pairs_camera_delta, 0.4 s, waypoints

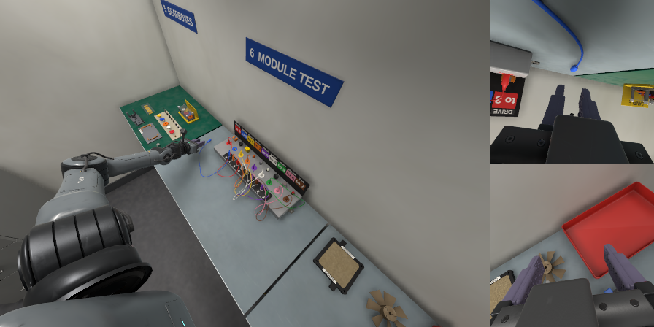R 501 512 347, 71 23 66, 27 78 -56, 94. L -272 -131 996, 42 -33 84, -87 -40 28, 25. Base. Head 50 55. Camera 802, 0 -58 -82

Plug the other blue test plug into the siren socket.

R: position x=+0 y=+0 z=+0 | L: position x=+30 y=-20 z=+69 rotation rx=-0.8 ry=+0.1 rz=-0.3
